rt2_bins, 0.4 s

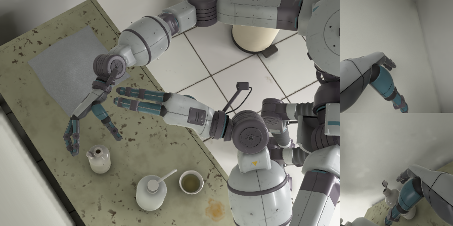R 820 327 126, -47 83 -29, 87 50 0, 119, tips 21 -14 152, 30 125 155, 6 130 155. L 686 322 546, 80 -25 -54, -60 -30 -74, 119, tips 21 14 152, 30 -128 154, 6 -130 155. Camera 644 734 1565, -2 -36 -93, -98 -16 9

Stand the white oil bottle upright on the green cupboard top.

0 149 91 175 128 128 128 0 128 128 128 128 128 128 128 128 128 128 128 128 128 128 128 1 128 128 128 128 128 128 128 128 128
